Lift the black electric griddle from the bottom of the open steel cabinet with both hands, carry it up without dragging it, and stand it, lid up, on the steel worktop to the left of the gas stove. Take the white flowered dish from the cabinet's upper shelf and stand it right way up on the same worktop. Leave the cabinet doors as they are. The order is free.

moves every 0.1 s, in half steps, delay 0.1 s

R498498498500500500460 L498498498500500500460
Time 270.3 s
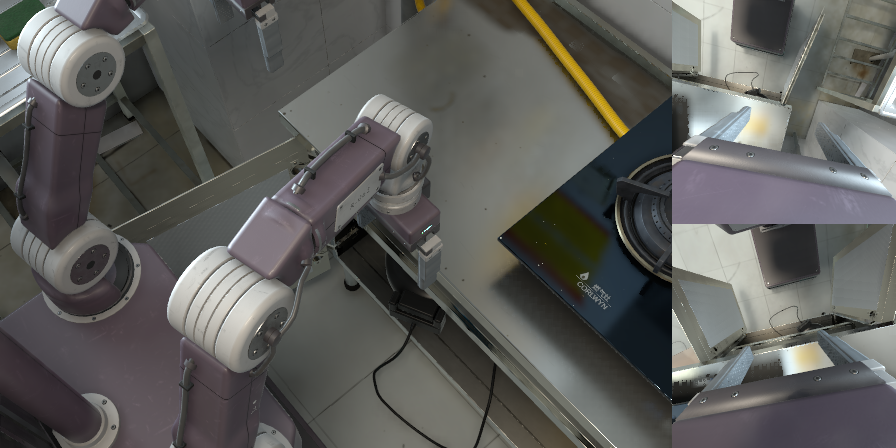C561 R503748371500600500437500578110e465673320 L454729447500600500437500578110e414677400

R500500498502502500460 L501510494500498498460
R504502497504508501460 L504528486499492494460
R511506493508514501460 L509550479497486490460
R515508492510518501460 L512572471498480486460
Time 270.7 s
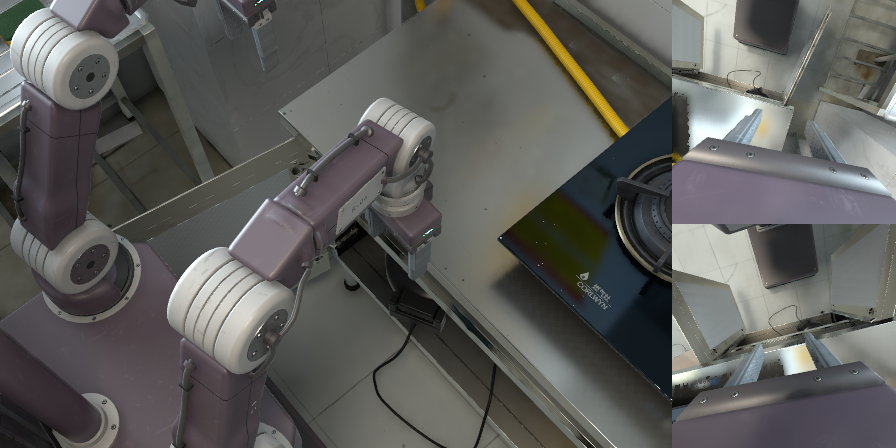C561 R503749370499600502440498580056e465672320 L455734445503600499434503575065e412676398

R517510492512522502500 L514588468496476483467
R519510492514526502500 L514594468494474481500
R521512491514526502500 L516596470495472479500
R521512491512526502500 L516596472495470479500
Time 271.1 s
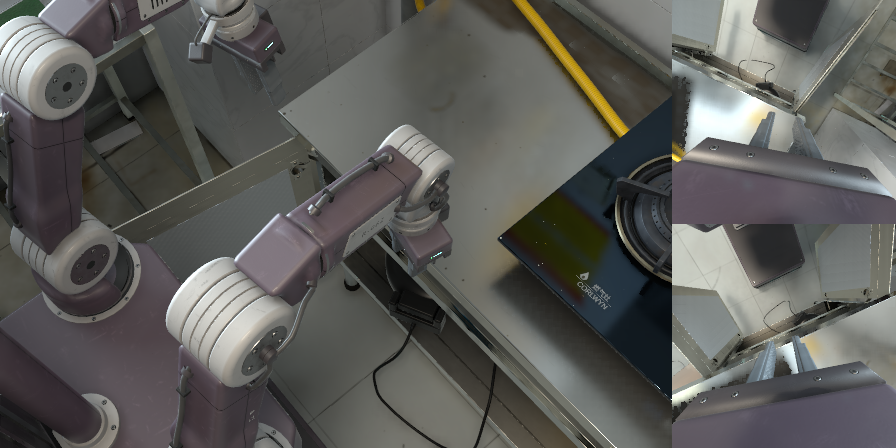C561 R507751369499599511455490588029e465672317 L458753439515599497423514562032e408673393

R521512493512526502500 L518596472495470479500
R523512493514524502500 L518596470495470479500
R523510491514524502500 L518596468495472479500
R521510491512526502500 L519594464496476481500
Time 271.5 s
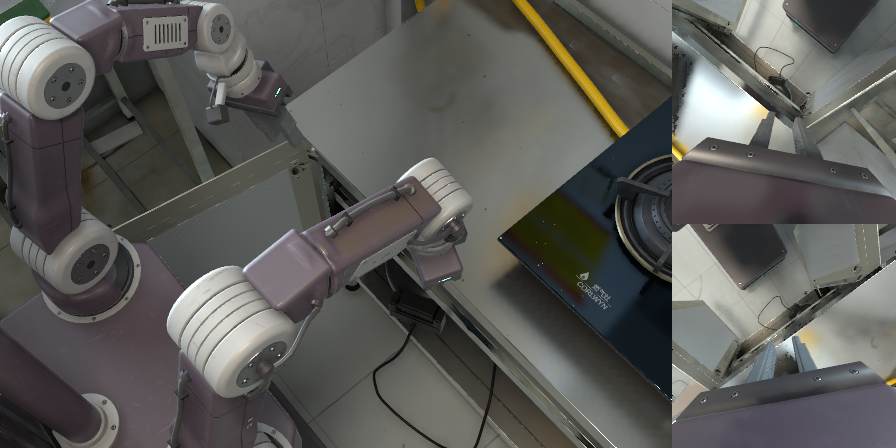C561 R512754367500598521472480594029e465671314 L462775433531595498414528543032e407673393

R517510492510522501500 L514582470498480484500
R515508494508516501500 L509564477500484488500
R511506495508514499500 L508554483499486490500
R511504495508514499500 L510552483497488490500
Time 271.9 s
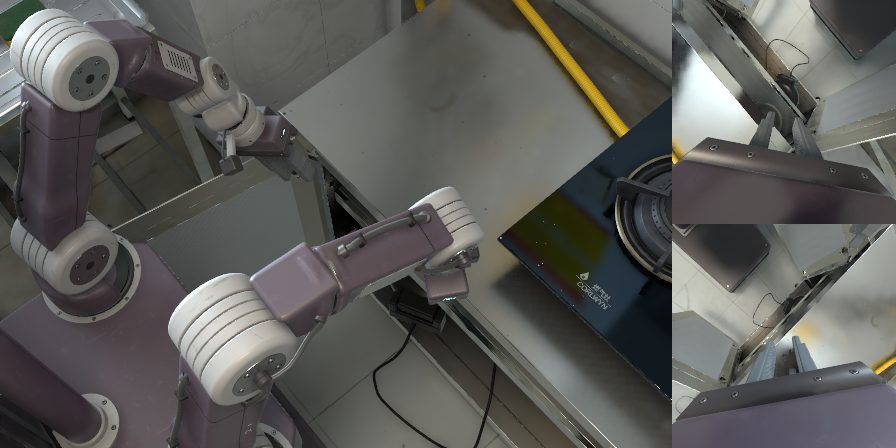C561 R516756366502596527487473595029e466671312 L465791427540592502412538530032e413676398

R511504493508514501500 L511552489498486488500
R513506496508514501500 L513552496496482487500
R513506496506514501500 L512554498496480487500
R517508494508520501500 L516568498496476483500
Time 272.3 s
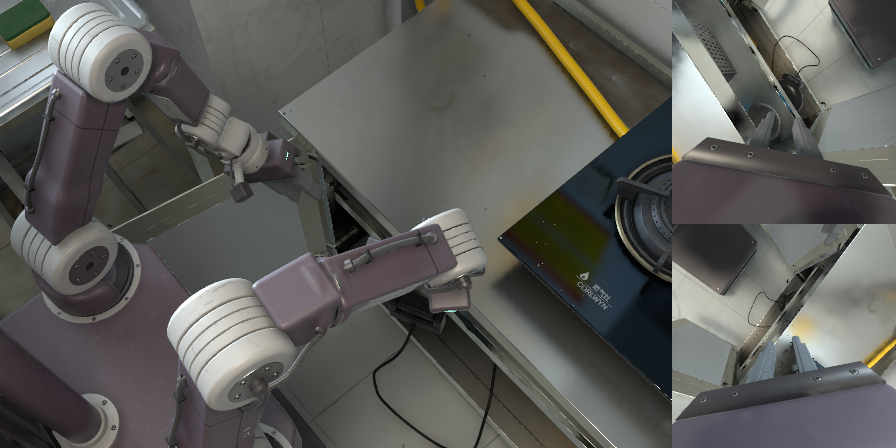C561 R519758365505594533497467594029e465671311 L467803425547588504413545518032e420682405

R521510491512524502500 L522584499496472481500
R523512491514526502500 L524596505496472481500
R523510491514526502500 L525596509497474479500
R524510489514526502500 L532592520497474479500
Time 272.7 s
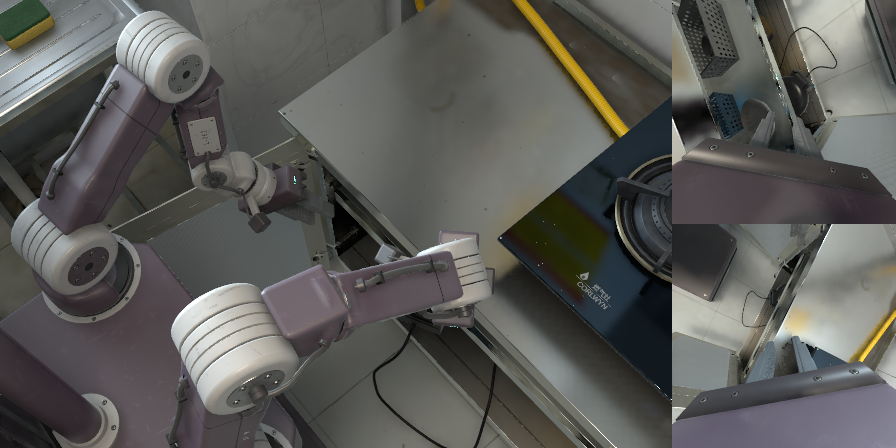C561 R524760364510591540514459590029e466671310 L472822425556582511417556500032e433699417

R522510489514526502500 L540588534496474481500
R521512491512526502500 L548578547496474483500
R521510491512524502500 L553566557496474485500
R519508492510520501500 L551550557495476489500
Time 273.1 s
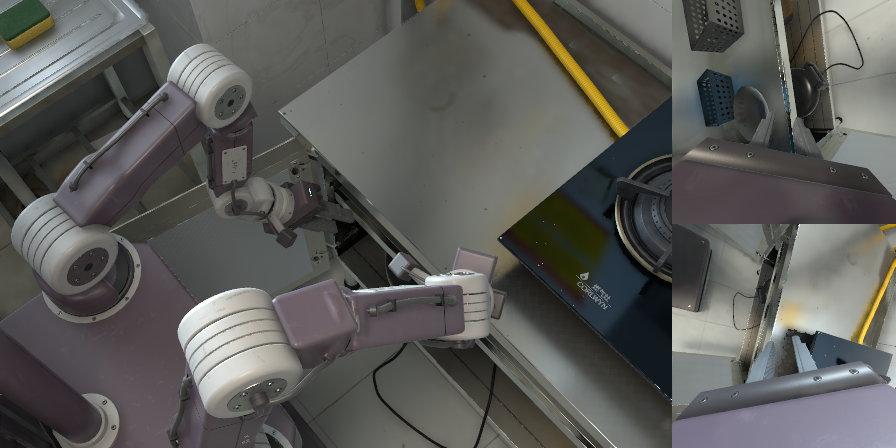C561 R529763362516587546531451582029e467671309 L480841433562576520426565483032e441724424

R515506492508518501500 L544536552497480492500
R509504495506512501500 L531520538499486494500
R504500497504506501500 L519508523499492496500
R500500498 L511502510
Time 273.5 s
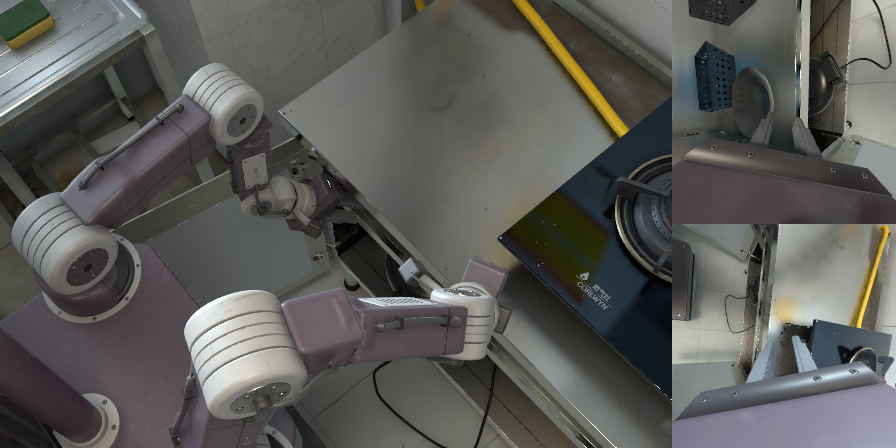C561 R532764361520585549541447575029e468671308 L488849443563573526432568473032e444735424

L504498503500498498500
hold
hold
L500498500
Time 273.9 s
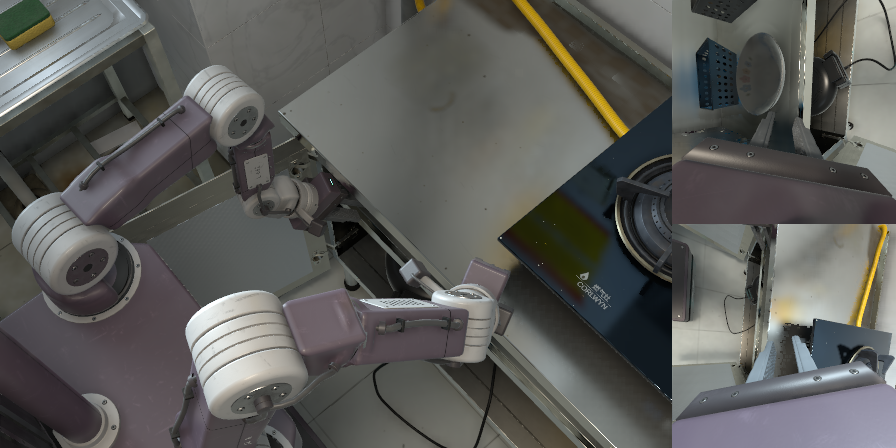C561 R532765361521585549541447574029e469671308 L489849443563573526433569472032e444736424

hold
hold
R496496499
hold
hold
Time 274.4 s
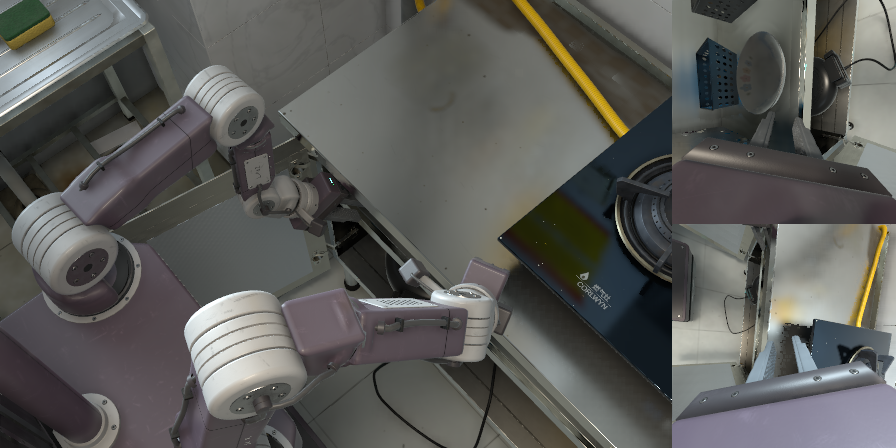C561 R532764361521585549541447575029e468671308 L489849443564573526433569472032e444736424

hold
L515502492500504502500
L532508484499508504500
L546510476499510504500
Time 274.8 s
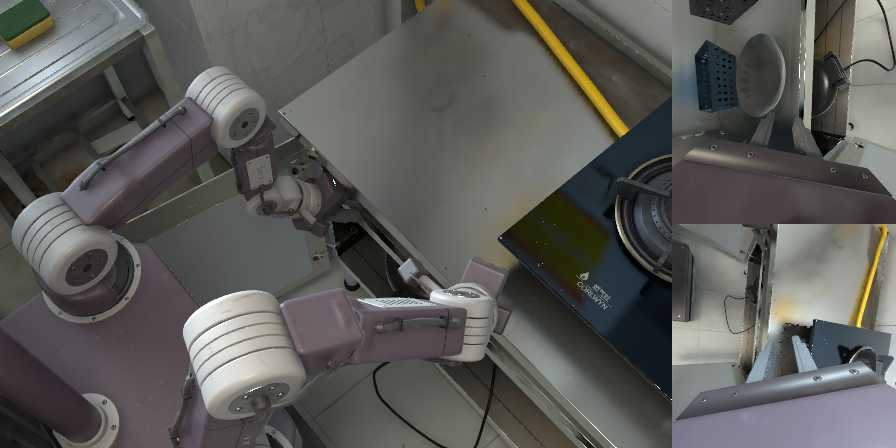C561 R532764361521585549541447575029e468671308 L492850442563574524431568474032e446736422

L550512472499510504500
L545516478497508504500
L538518485497506504500
L529518494500504502500
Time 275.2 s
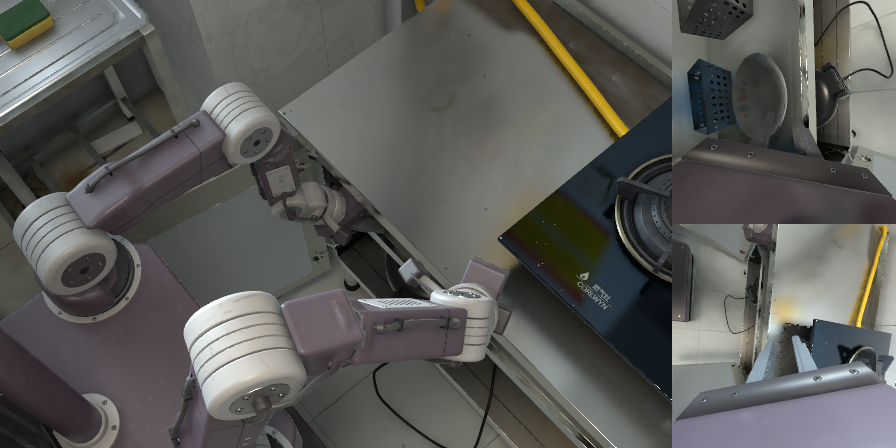C561 R532764361521585549541447575029e468671308 L502854438562576520428565477032e450739417

L522518499
L516514500500502500500
L510512501
L506506503
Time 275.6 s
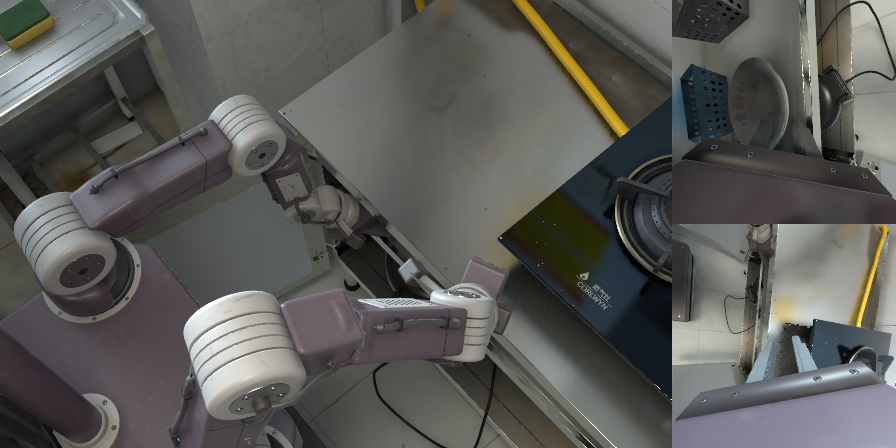C561 R532764361521585549541447575029e468671308 L506857437562576519427565478032e451743416

hold
hold
L498498500500500500468
hold
hold
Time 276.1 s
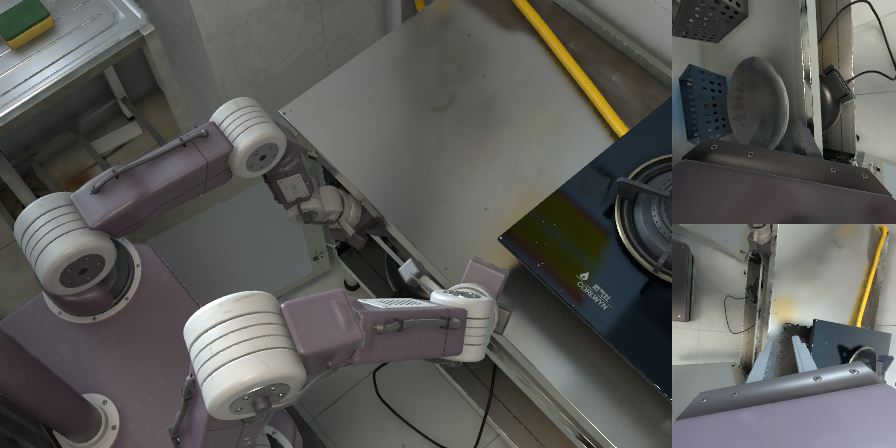C561 R532764361521585549541447575029e468671308 L506858438562576519427565478032e451744416

hold
R498498498
hold
hold
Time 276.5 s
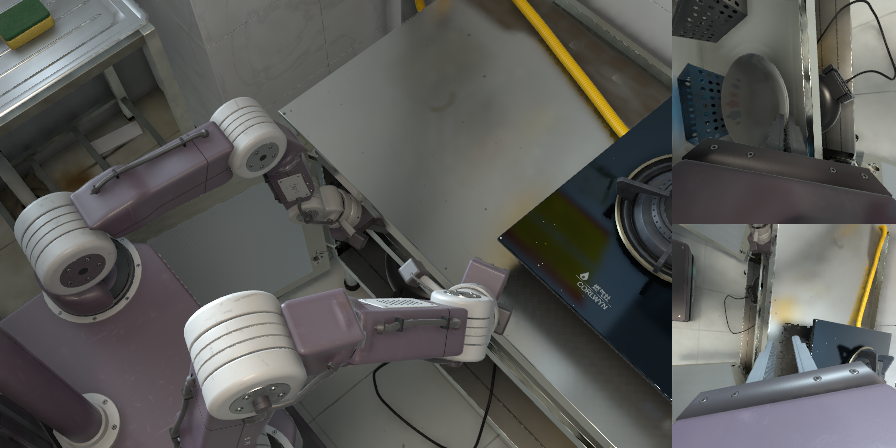C561 R532764361521585549541447575029e468671308 L506858438562577519427564478005e451744416

hold
hold
hold
L498494500
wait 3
L493482495
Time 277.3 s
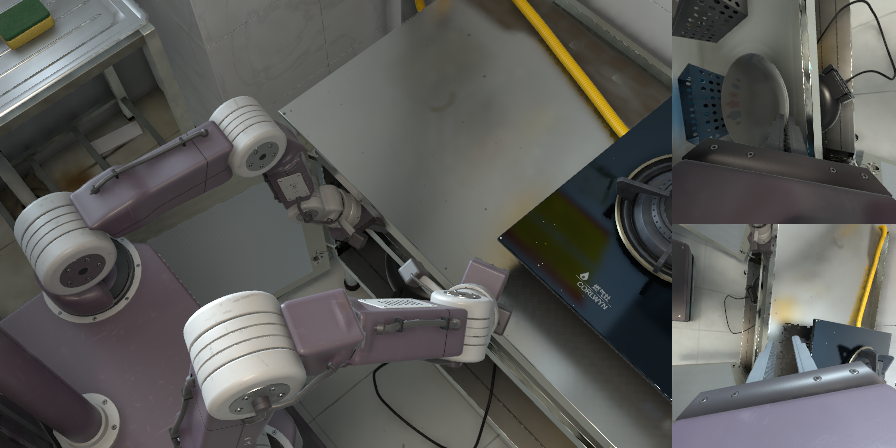C561 R532764361521585549541447575029e468671308 L506857438561577519427564478005e451743416

L481468487
L468466469498504500500
L454470450494510503500
L442470432489514505500
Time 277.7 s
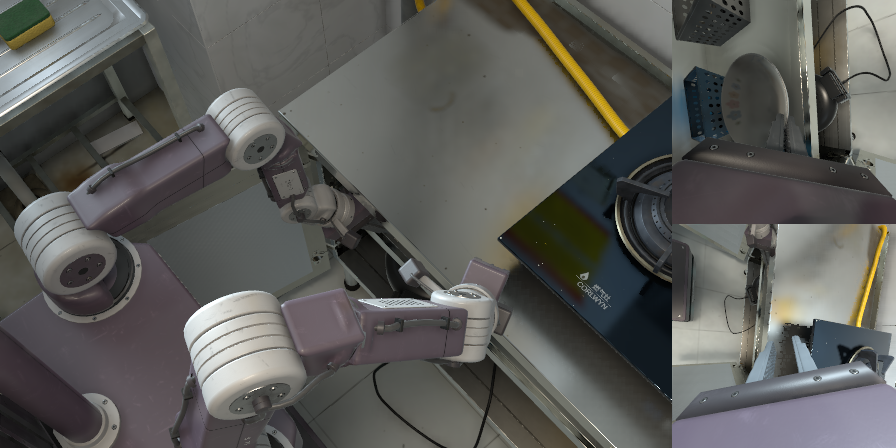C561 R532764361521585549541447575029e468671308 L502853435562577518426564478005e451738416

L436466419489514507500
L437454415489514509500
L442442418489514511500
L448432422489514511500
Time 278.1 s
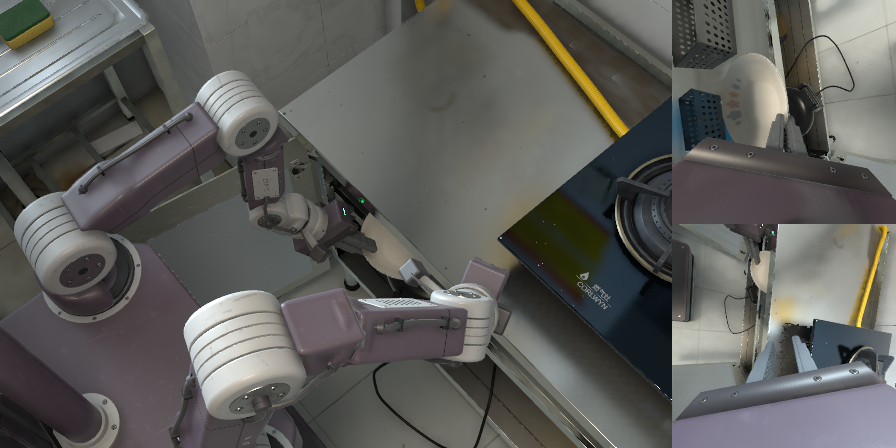C561 R532764361520585549541447575029e468671308 L488844417558582505420557482005e449722414

L453424425488516513500
L455420425488518515500
L458420424488518515500
L458422420488522515500
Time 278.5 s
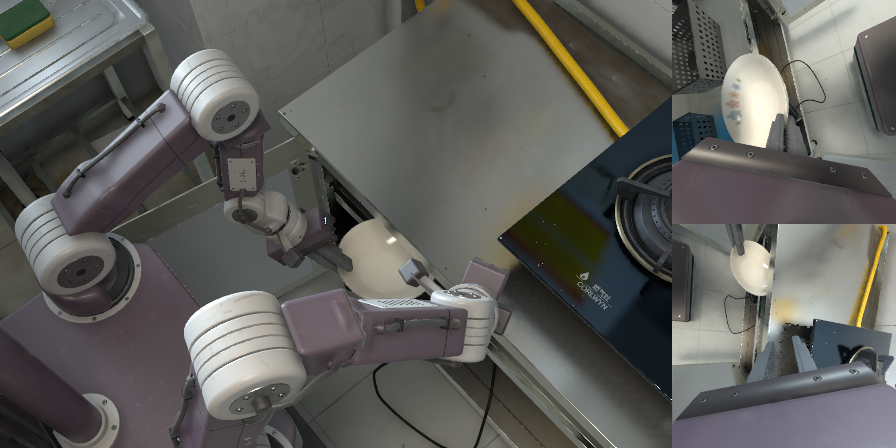C561 R532764361520585549541447575029e468671308 L480830403550587493414548486005e446707408

L460422420486524514500
L467414433488516515500
L477410448494506513500
L487418464497502510500
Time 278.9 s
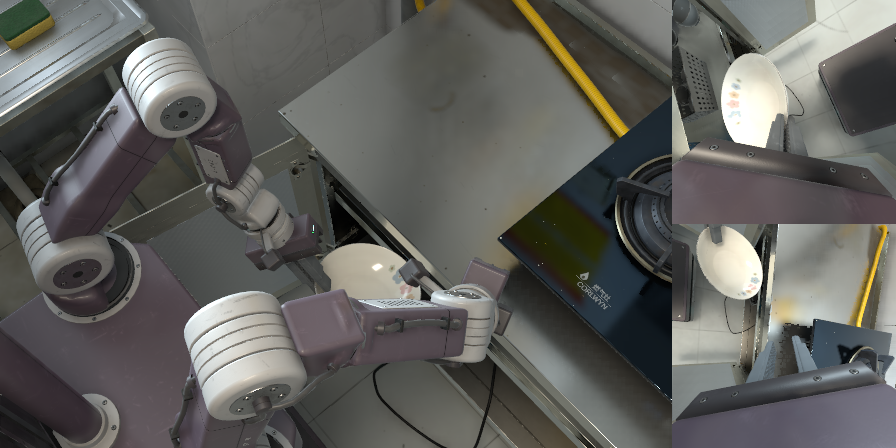C561 R532764361520585549541447575029e468671308 L472813387537591479407537495005e436688396

L493432475
L496442483498502500500
L498442488498504500500
L502424488499506496500
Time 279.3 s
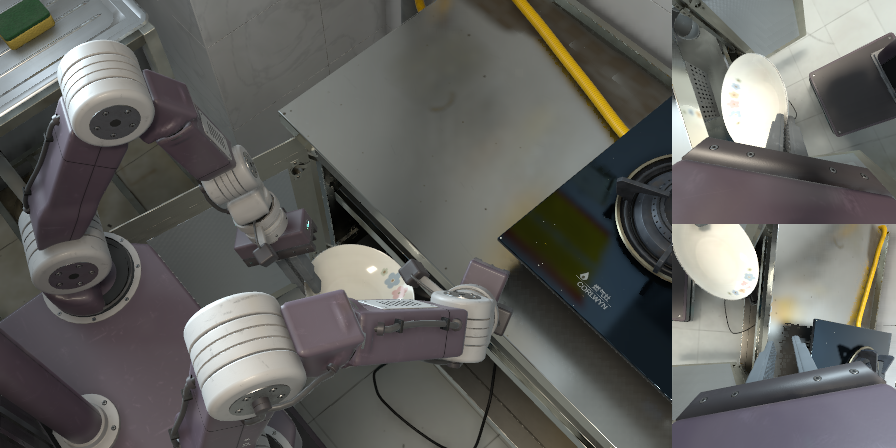C561 R532764361520585549541447575029e468671308 L470798381532592478405532496005e424677387

L509404493501504492500
L527402512504500488500
L548414533504496486500
L574440552506488487500
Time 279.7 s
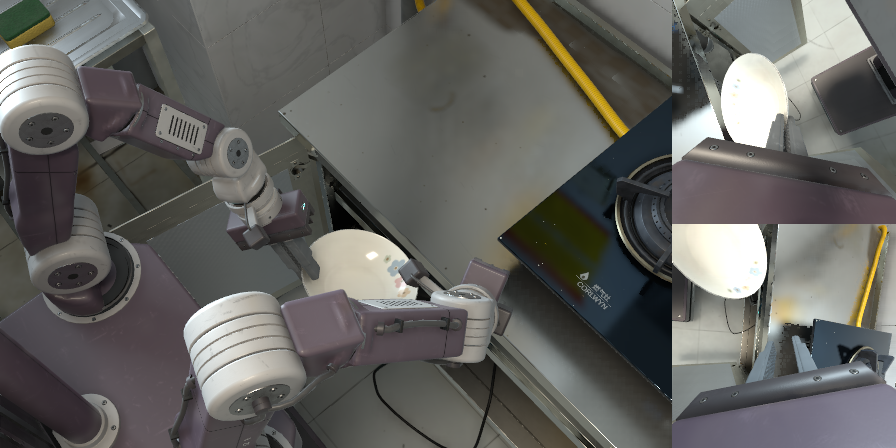C561 R532764361520585549541447574029e468671308 L472781380535591478407536499005e408671381

L588466564510482489500
L594484569510482489500
L596490569510482487500
L593494571510484487500
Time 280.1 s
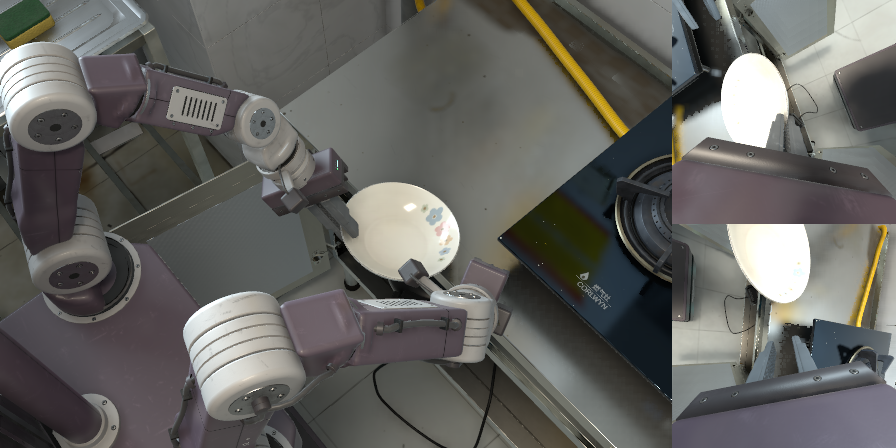C561 R532764361521585549541447574029e468671308 L491773395544589488410543490005e416674384

L593496571510486487500
L594498569510490489500
L594500569510490489500
L594502569510490487500
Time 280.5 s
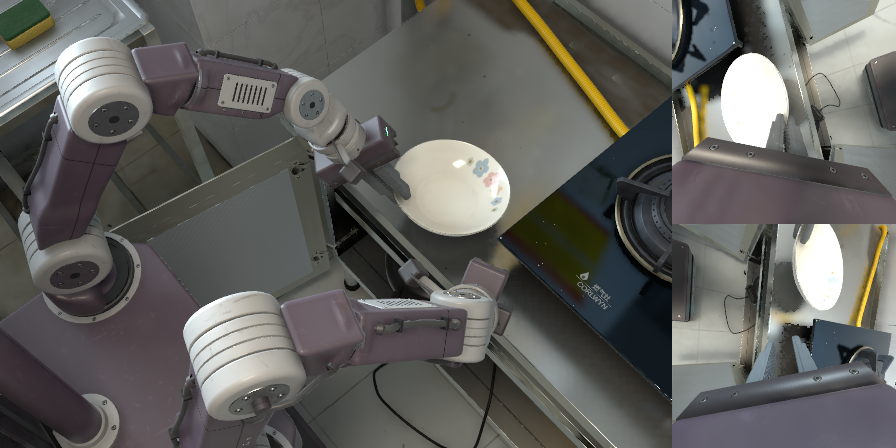C561 R532764361521585549541447574029e468671308 L509773408549587497413548485005e426679389

L592502567510488487500
L592502565510488489500
L595506563509488491500
L595514561509486491500
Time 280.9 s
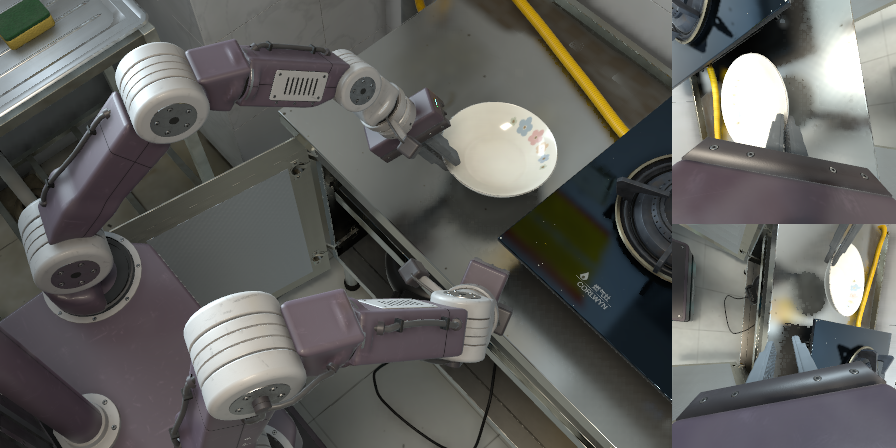C561 R532764361521585549541447574029e468671308 L528774423553585506417553481005e439690395

L590520554508488489500
L571520542507490491500
L549520529505494493500
L526518514503496494500
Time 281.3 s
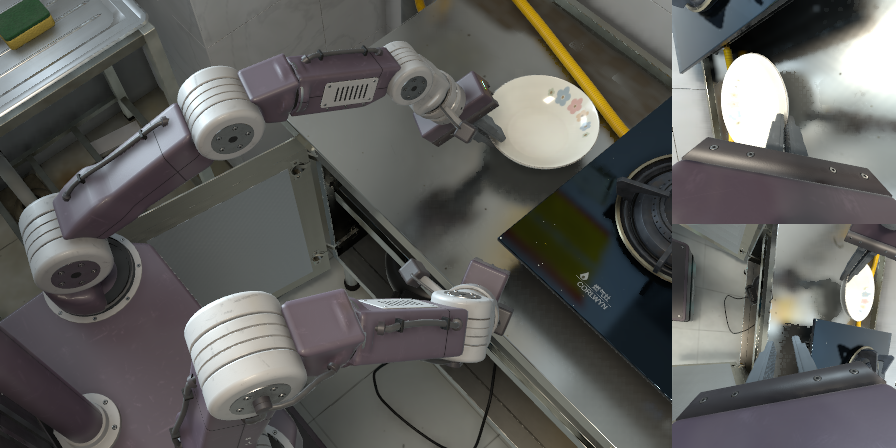C561 R532764361521585549541447575029e468671308 L546779434554582516421557476005e451708400

L512518504
L504510499
hold
L498496500
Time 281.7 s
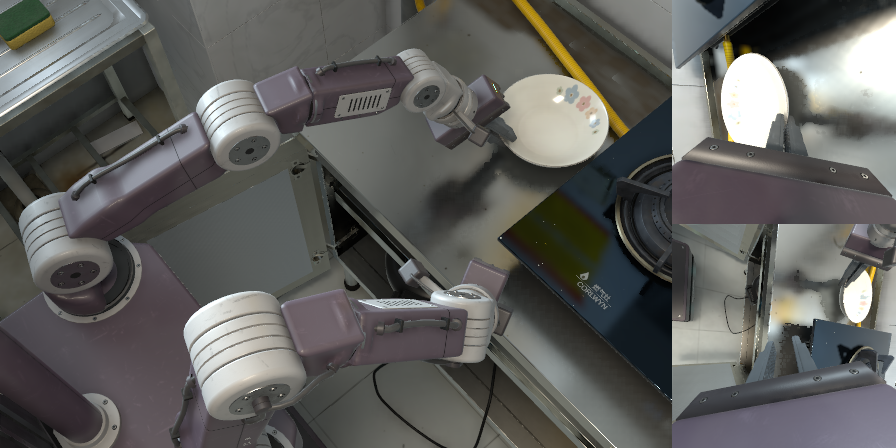C561 R532764361521585549541447575029e468671308 L550783436555581517422558476005e454715400

L498496500501500496500
hold
hold
L498496500
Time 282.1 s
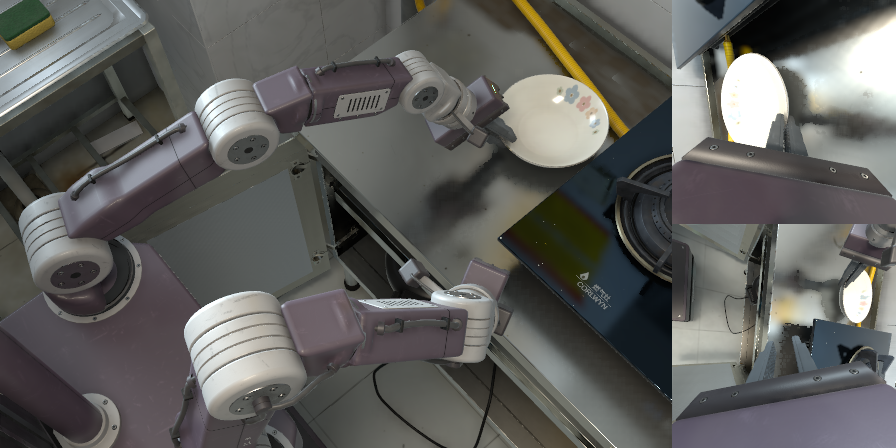C561 R532764361521585549541447575029e468671308 L549783436556581518423559476005e454714400

L498500500
L498504500
L498506500
L500506500
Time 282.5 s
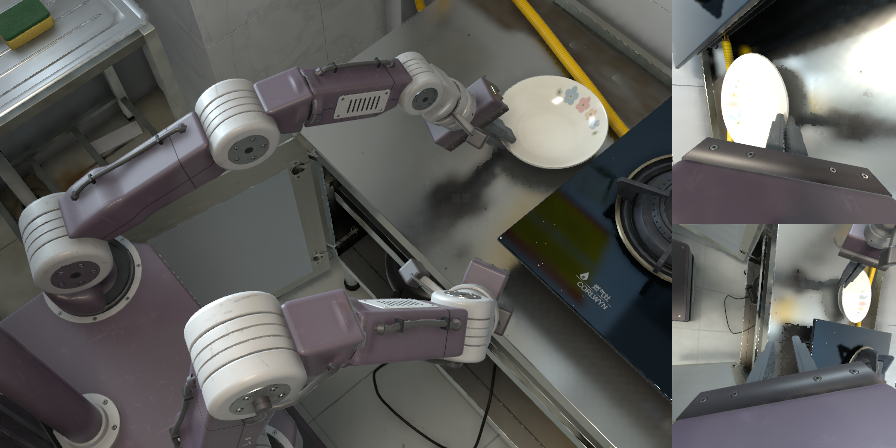C561 R532764361520585549541447575029e468671308 L549785436556581517423559476005e454714400

L500506500
L498508500
L496496499
hold
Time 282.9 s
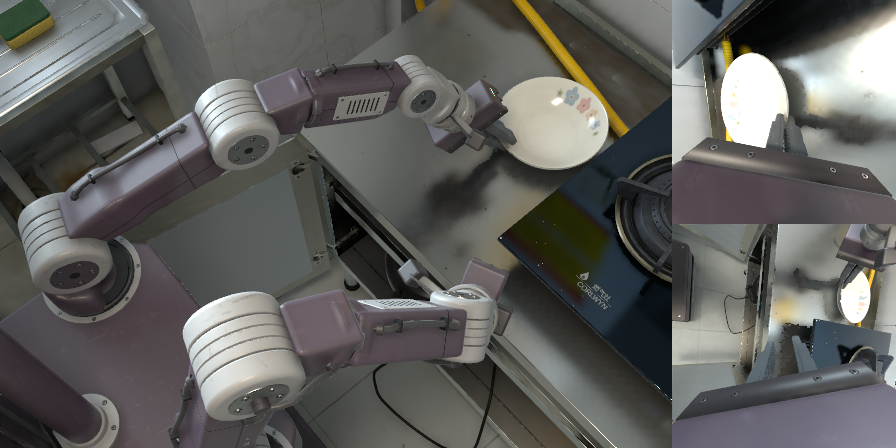C561 R532764361521585549541447574029e468671308 L549785436557580517424560475005e454714401

hold
hold
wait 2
L498498500500500500521
hold
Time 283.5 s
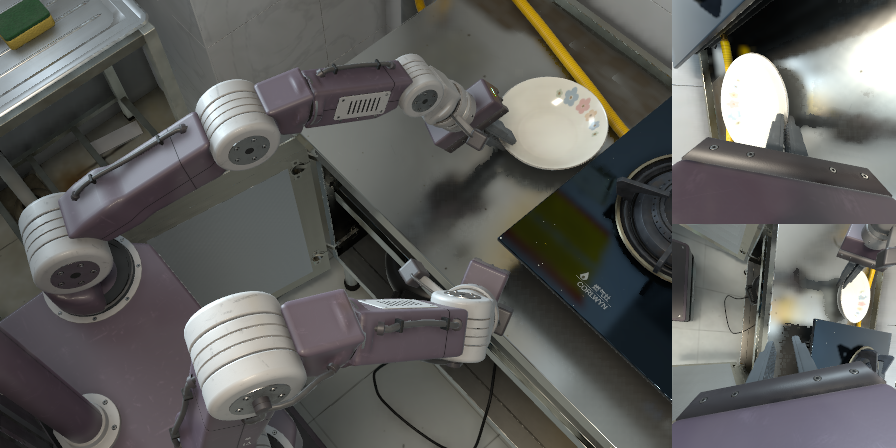C561 R532764361521585549541447575029e468671308 L550785436556581517423559476005e454715400

hold
hold
hold
hold
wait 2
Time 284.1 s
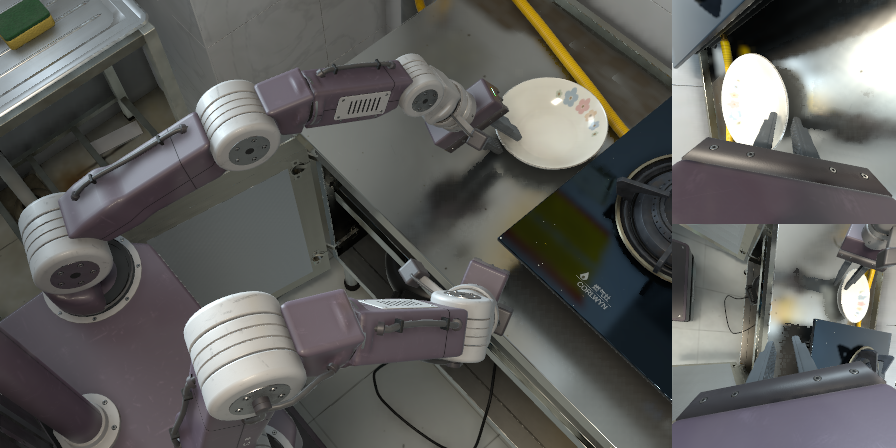C561 R532764361521585549541447575029e468671308 L550785436556581517423559476026e454715400

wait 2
L486484496
L475468493
L467458490
R494504499502502502500 L459458487498500500500
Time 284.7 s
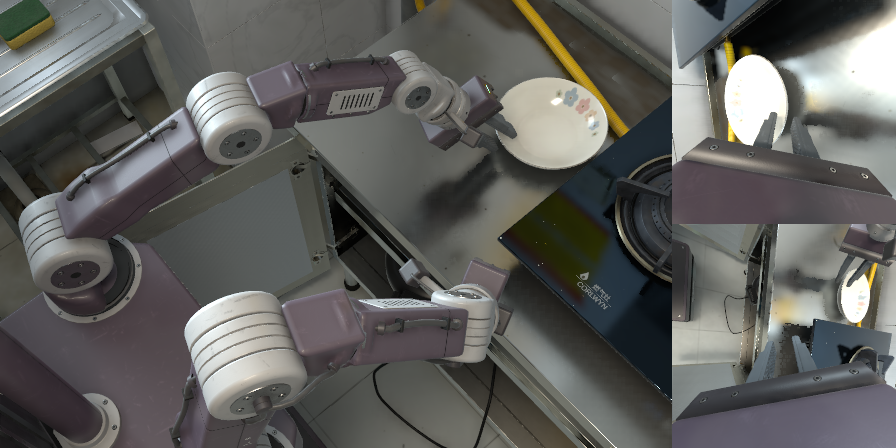C561 R532764361520585549541447575029e468671308 L546781435557581518423559476026e452710400

R490518499507508507500 L441472474490496499500
R484532496513512510500 L421488459482492498500
R480542495515516512500 L410500450476490497500
R480544495516518514500 L408504449474488497500
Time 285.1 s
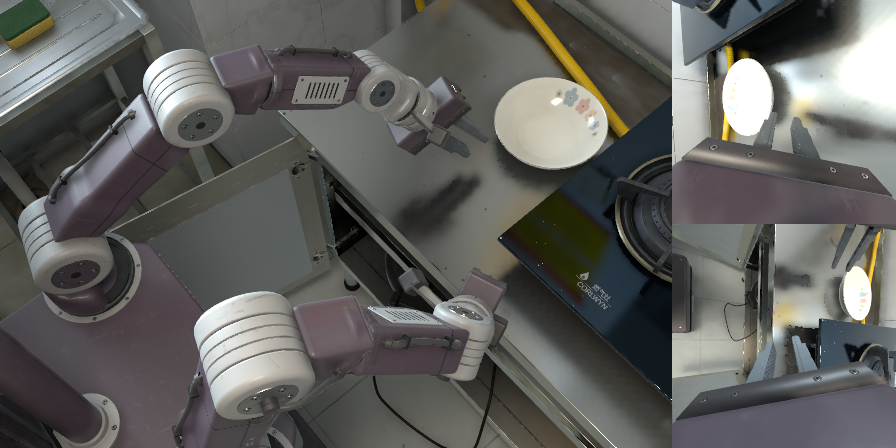C561 R530769360519583553548445568029e470672308 L533777429558581513426558468026e443695397

R482538496514516514500 L423504457476488497500
R486532496511512511500 L440504464478490497500
R490526499509510509500 L450506469482492496500
R490526499509510509500 L451508471484492496500
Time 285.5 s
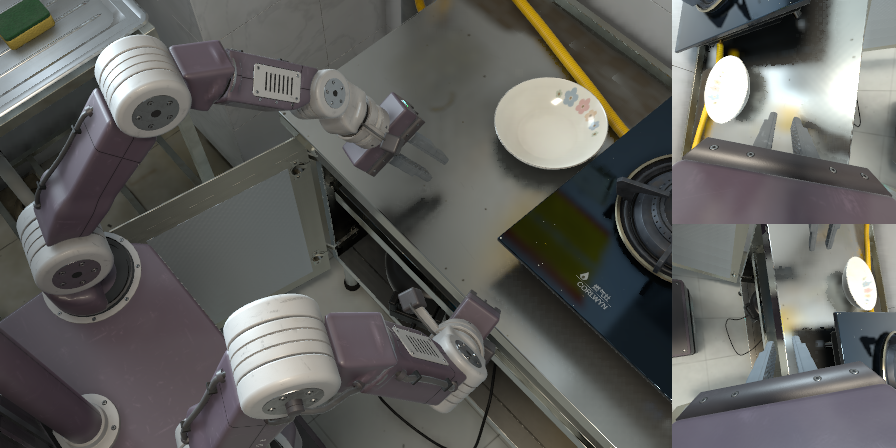C561 R527778360517579559562445556029e477674309 L517778419560580504432554451026e431684394

R486532498511512510500 L436510463480490495500
R482540498515514512500 L417514453476488495500
R480546497518518515500 L406518449476490497500
R482550498518520517500 L408524451478492499500
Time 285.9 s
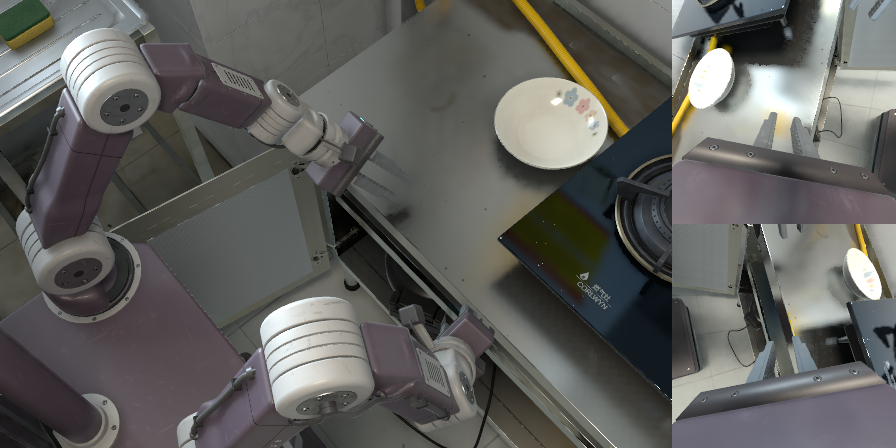C561 R524786359516575564570445546029e483677309 L503780412563578498437549440026e425679392

R486550500516518516500 L425536460474488497500
R490548503516518516500 L445546471473484492500
R494542503515516512500 L466546485477484491500
R496534503511514510500 L478540495483486494500
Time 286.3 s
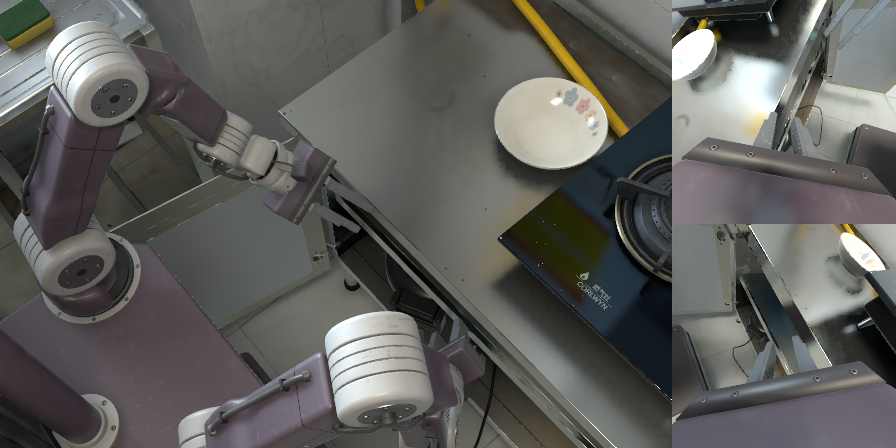C561 R521796360517568571582450528029e497686309 L489788404567574491446540426026e422678394

R497528506509512509500 L484536500487488494500
R497526506511510510500 L486536500489490494500
R497530508511512510500 L487540504487488494500
R499532510511514510500 L489542507487486494500
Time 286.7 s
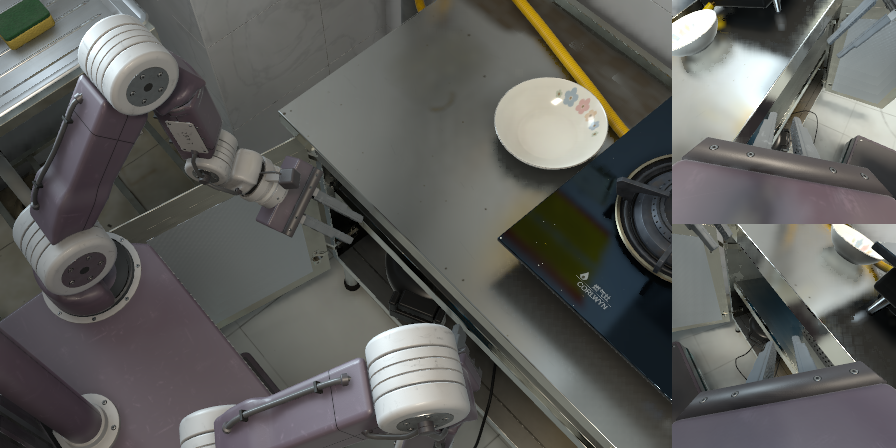C561 R521804361519563575588455516029e508697310 L486797404571569490456533417026e429687405

R501528510511512510500 L493538509489488494500
R501524510511510508500 L494536511491488493500
R504530513513514510500 L500542518489484490500
R508540517517518512500 L505554525485478488500
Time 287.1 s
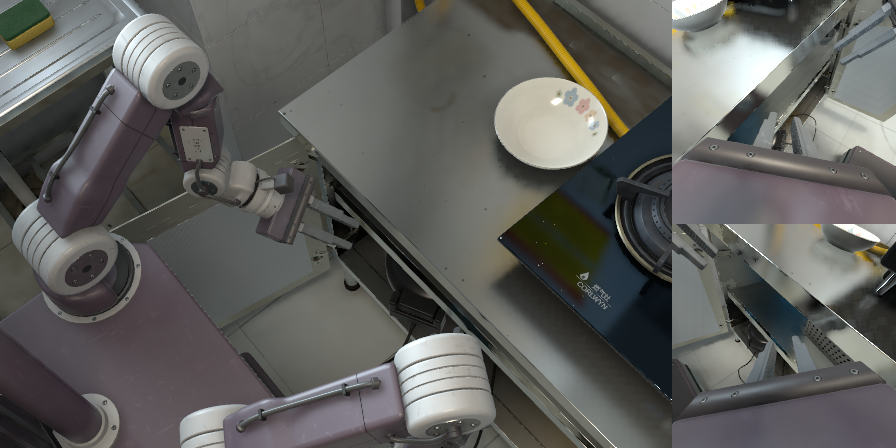C561 R522811364522558578592461504029e514708311 L485806407576564492467528410026e435699414

R511546524518520515500 L510560530484474484500
R513546524518522517500 L512560534486470482500
R513544524518522517500 L511556536486470482500
R513542522516520514500 L510550534488470484500
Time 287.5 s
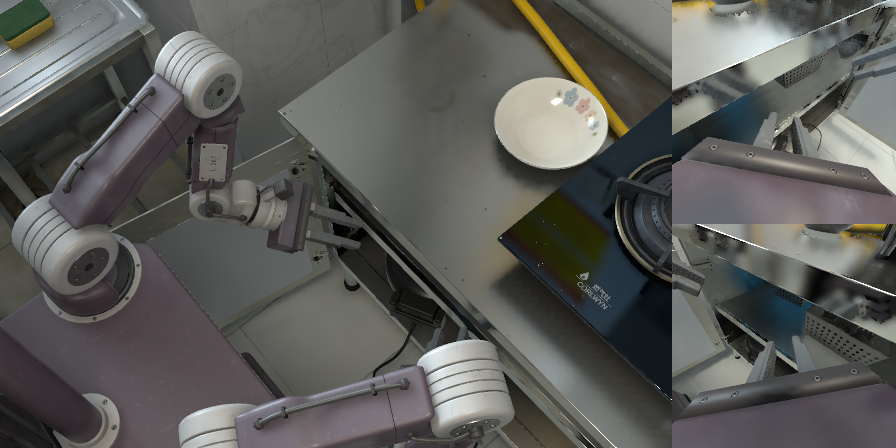C561 R525821369527550582595473485029e520725316 L488819414584554502489520403026e441720424

R512536518515518510500 L506540527490476487500
R508526515511514508500 L506530519491482491500
R506522513509512507500 L504524517493484491500
R508522513509512509500 L504526519493482491500
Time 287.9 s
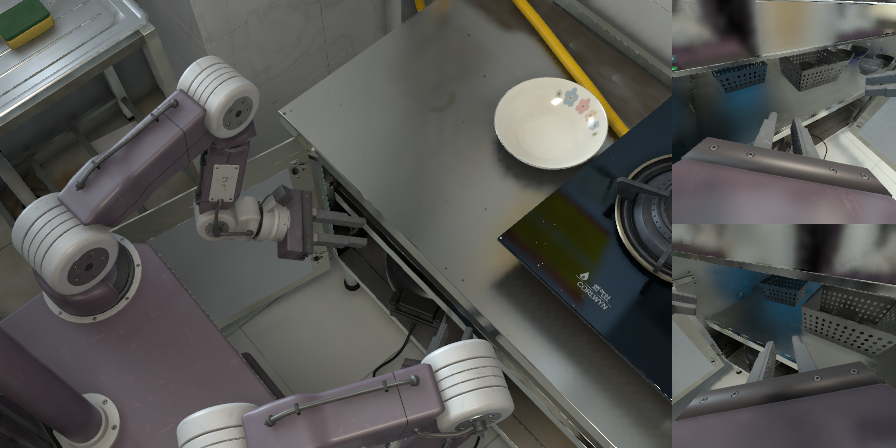C561 R527827372533545583594481473029e521734319 L489826419587548510504514401026e442731425

R510532515513514512500 L507536525491478489500
R513538522517518512500 L510544532490474487500
R513538520517518512500 L510544532490474487500
R510532517513516512500 L509536525489478489500
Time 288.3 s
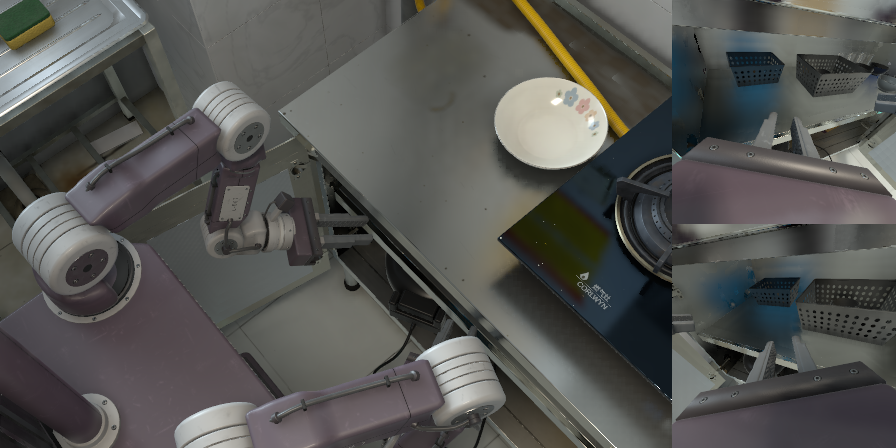C561 R529835376538540583592493461029e519744324 L491835425588541522521506402026e445744423

R507520511507510507500 L506524519493484491500
R503510504504506503500 L503512510497490496500
R500504502 L501504504
hold
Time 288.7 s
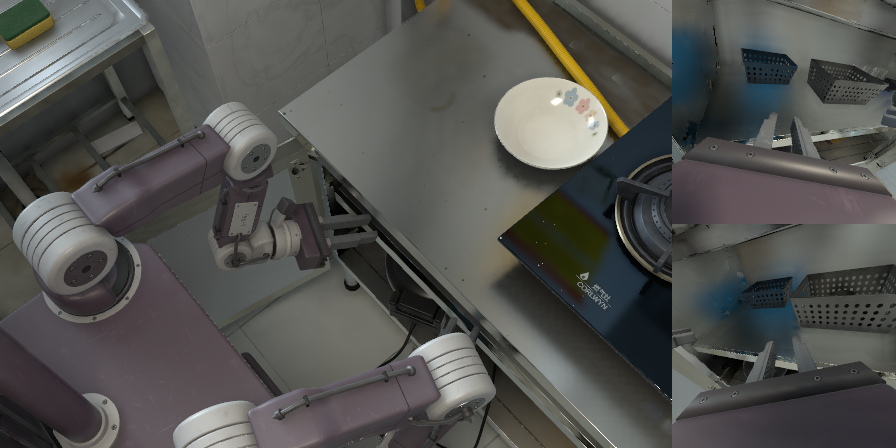C561 R531839379542537583589499455029e517752328 L492839428588538529531500405026e446753420

hold
hold
R500500498 L498500500
R500506498e500508498 L498506500e498510500
R498516500e500518500 L498516500e500520500
